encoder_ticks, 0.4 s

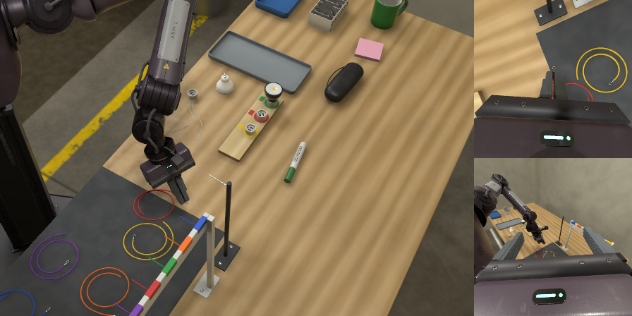R joints 45 48 0 134 -65 28 -95, 359 -47 517, 10 98 -19, 98 -7 17, 110. L joints 43 99 -80 132 -37 -38 -62, 352 396 68, 41 19 -89, 18 -98 -12, 3. Torso joints 801. Camera 1079 178 1241, -54 26 -80, 39 92 4
2563,2598,2050,3571,1304,2371,962,110,2540,3176,1142,3547,1624,1619,1338,3,801

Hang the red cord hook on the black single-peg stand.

2563,2598,2049,3571,1304,2371,961,110,2531,3185,1130,3563,1678,1584,1322,0,801
